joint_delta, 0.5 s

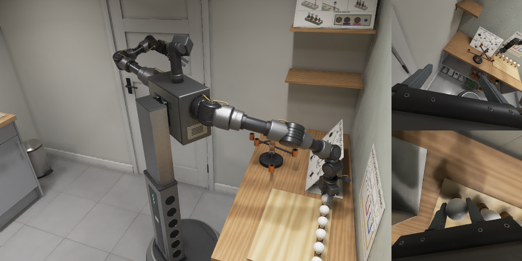R joints 77 51 -125 44 -50 24 -64, 503 -649 57, 0 0 -100, -37 -93 0, 43. L joints 66 110 -45 112 -49 44 -92, 389 508 519, 59 -59 -56, -64 -76 13, 110. Torso joints 868. Base. Camera -640 -1332 1186, 44 75 -50, 85 -53 -5

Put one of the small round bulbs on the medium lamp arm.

R621602559817431273452495 L499500501499499500500500 B500500500
